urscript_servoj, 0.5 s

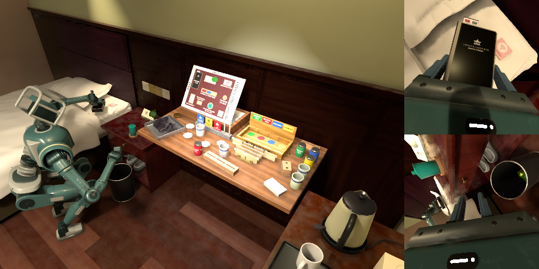R joints 23 42 -29 119 -106 59 65, 446 -87 -1, 34 76 -55, -21 -51 -83, 30. L joints 84 80 -85 84 -135 76 77, 483 661 67, 28 65 -71, 92 -40 0, 96. Torso joints 16. Base. Camera 153 -1707 1239, 44 69 -57, 85 -53 0
servoj([0.4053, 0.7343, -0.5088, 2.0741, -1.8559, 1.0335, 1.1307]) # right
rq_move(186) # right
servoj([1.4687, 1.3908, -1.4852, 1.4729, -2.3497, 1.3321, 1.3478]) # left
rq_move(33) # left
set_torso([0.016])
set_base([0.000, 0.000, 0.0000])

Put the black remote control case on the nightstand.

servoj([0.4041, 0.7346, -0.5085, 2.0742, -1.8558, 1.0325, 1.1296]) # right
servoj([1.5320, 1.2445, -1.5312, 1.4555, -2.3101, 1.2350, 1.2119]) # left
rq_move(56) # left
set_base([0.000, 0.000, 0.0002])
